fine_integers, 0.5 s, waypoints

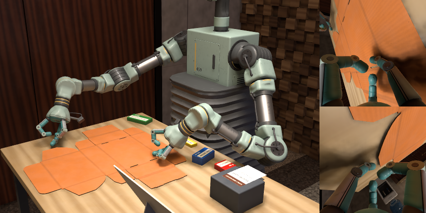R 747 -175 23, 46 39 -80, 61 51 60, 9, tips 0 0 146, 17 9 108, -16 10 109. L 456 129 18, 46 -55 -70, -86 -8 -51, 10, tips 0 -1 147, 16 -10 108, -17 -10 109. Base. Camera 1147 1178 657, -53 -78 -34, -83 56 -1
74681,-17518,2334,11597,24916,8323,946,0,-8,14638,1659,924,10793,-1633,993,10869,45638,12871,1838,19370,-21052,12088,1004,0,-55,14651,1644,-957,10816,-1687,-975,10873,0,0,0

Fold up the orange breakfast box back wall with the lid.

75242,-14318,1301,11506,24950,8367,1070,0,62,14567,1670,926,10785,-1637,917,10915,45601,12838,599,19296,-21113,12213,1029,0,173,14746,1634,-946,10799,-1676,-963,10857,4,4,6
